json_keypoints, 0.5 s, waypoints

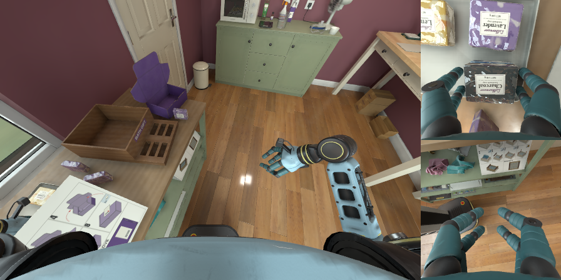R 367 -220 980, 22 48 -85, 91 -42 0, 22, tips 19 -19 131, 19 19 131, -19 19 131, -19 -19 131. L 166 616 867, 17 3 -98, -10 -99 -5, 92, tips 19 54 131, 19 -54 131, -19 -55 131, -19 53 131. Base. Head 0 54. Camera 123 2 1476, 58 0 -81, 0 -100 0
{"right": {"points": [340.2, -277.5, 1082.4, 347.9, -211.5, 980.3, 386.1, -229.2, 980.5], "thumb": [18.6, -19.2, 131.1], "index": [18.6, 19.1, 131.3], "middle": [-18.6, 18.7, 131.1], "ring": [-18.6, -18.8, 130.9]}, "left": {"points": [145.0, 612.0, 985.4, 160.1, 560.2, 864.5, 171.3, 671.4, 870.0], "thumb": [18.7, 54.2, 131.0], "index": [18.6, -53.8, 131.1], "middle": [-18.6, -54.6, 131.1], "ring": [-18.6, 53.4, 131.1]}, "base": [0.0, 0.0, 0.000], "head": [0.001, 0.951]}

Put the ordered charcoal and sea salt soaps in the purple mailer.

{"right": {"points": [340.4, -278.7, 1082.7, 348.2, -212.6, 980.6, 386.2, -230.2, 980.7], "thumb": [18.7, -19.1, 130.8], "index": [18.6, 19.1, 131.0], "middle": [-18.6, 19.3, 131.0], "ring": [-18.6, -18.5, 131.0]}, "left": {"points": [145.1, 616.5, 965.5, 160.1, 559.9, 846.6, 171.3, 671.7, 848.0], "thumb": [18.7, 54.3, 131.0], "index": [18.6, -54.2, 131.1], "middle": [-18.6, -53.4, 131.1], "ring": [-18.6, 54.0, 131.0]}, "base": [0.1, 0.0, 0.000]}
